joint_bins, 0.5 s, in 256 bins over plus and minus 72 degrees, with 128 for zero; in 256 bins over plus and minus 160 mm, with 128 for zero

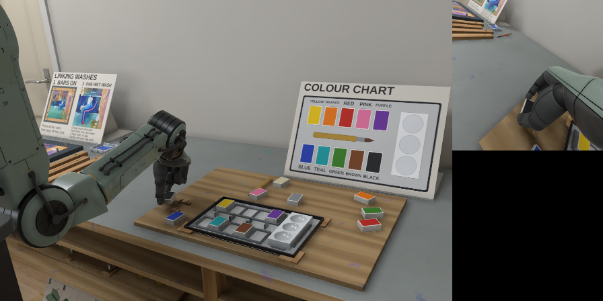R joints 20 -2 105 26 -72 -19, 547 -48 869, 1 24 -97, 100 3 2, 23, tips 20 26 148, 20 84 150, 8 52 82, -13 49 74. Torso joints 738. Camera -428 -471 1348, 91 23 -33, 21 -97 -8

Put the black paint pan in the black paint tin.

145 126 137 131 118 124 18 128 128 128 128 128 128 128 128 124 128 129 125 128
